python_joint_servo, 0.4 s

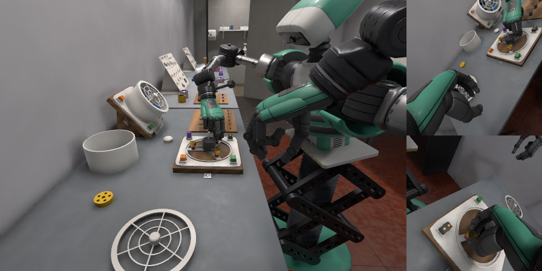R joints 120 45 -108 116 124 -49 -42, 405 -17 906, -1 1 -100, -15 99 2, 12, tips 15 33 123, 24 61 124, 6 59 124, -10 42 56, -22 41 51. L joints 109 108 -67 125 116 -80 -13, 366 356 1048, 0 -1 -100, -82 58 0, 24, tips 15 -27 124, 24 -67 125, 6 -66 125, -10 -41 66, -21 -39 60. Torso joints 179. Camera 523 656 1237, -9 -90 -43, -99 11 -1
right.servo_j([2.097, 0.790, -1.887, 2.022, 2.165, -0.858, -0.729])
right.gripper.move(0.012)
right.move_thumb(0.015, 0.033, 0.123)
right.move_index(0.024, 0.061, 0.124)
right.move_middle(0.006, 0.059, 0.124)
right.move_ring(-0.010, 0.042, 0.056)
right.move_little(-0.022, 0.041, 0.051)
left.servo_j([1.909, 1.877, -1.168, 2.179, 2.021, -1.391, -0.231])
left.gripper.move(0.024)
left.move_thumb(0.015, -0.027, 0.124)
left.move_index(0.024, -0.067, 0.125)
left.move_middle(0.006, -0.066, 0.125)
left.move_ring(-0.010, -0.041, 0.066)
left.move_little(-0.021, -0.039, 0.060)
torso.move(0.179)

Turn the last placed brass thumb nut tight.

right.servo_j([2.097, 0.786, -1.884, 2.020, 2.168, -0.860, -0.733])
right.gripper.move(0.015)
right.move_thumb(0.015, 0.032, 0.123)
right.move_index(0.024, 0.063, 0.125)
right.move_middle(0.006, 0.061, 0.124)
right.move_little(-0.021, 0.041, 0.051)
left.servo_j([1.908, 1.877, -1.168, 2.180, 2.021, -1.391, -0.232])
left.move_middle(0.006, -0.067, 0.125)
